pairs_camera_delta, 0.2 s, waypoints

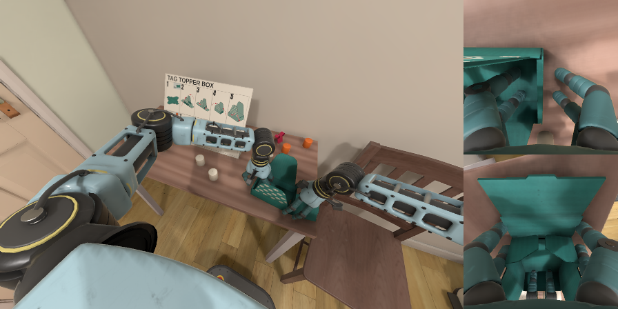R 235 175 576, -25 52 82, -51 64 -57, 88, tips 19 -51 132, 19 53 132, -19 59 133, -19 -51 132. L 101 114 627, 3 68 73, -86 -36 37, 44, tips 19 26 131, 19 -34 132, -19 -30 132, -19 26 131. Base. Head 27 48. Camera 567, 0 -67 -74

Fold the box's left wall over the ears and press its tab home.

R: position x=+0 y=+1 z=+1 rotation rx=+0.0 ry=-0.1 rz=-0.3 grip=-15 thumb thumb_x=+0 thumb_y=+6 thumb_z=+1 index index_x=+0 index_y=-19 index_z=+1 middle middle_x=+0 middle_y=-5 middle_z=+1 ring ring_x=+0 ring_y=+15 ring_z=+1 | L: position x=-1 y=-16 z=-17 rotation rx=-3.5 ry=+4.5 rz=-4.0 grip=-10 thumb thumb_x=+0 thumb_y=-4 thumb_z=+0 index index_x=+0 index_y=+9 index_z=-1 middle middle_x=+0 middle_y=+6 middle_z=+0 ring ring_x=+0 ring_y=-4 ring_z=+1
